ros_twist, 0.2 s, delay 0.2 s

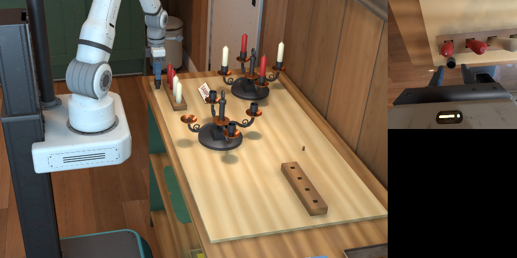R 333 358 77, 0 0 -100, 0 -100 0, 43. Base. Camera -6 -1535 998, 22 83 -52, 97 -24 3

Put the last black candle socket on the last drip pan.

twist: {linear: {x: 0.002, y: 0.004, z: -0.049}, angular: {x: 0.00, y: 0.00, z: 0.00}}
gripper: {position: 0.043}
cmd_vel: {linear: {x: 0.000, y: 0.000}, angular: {z: 0.00}}
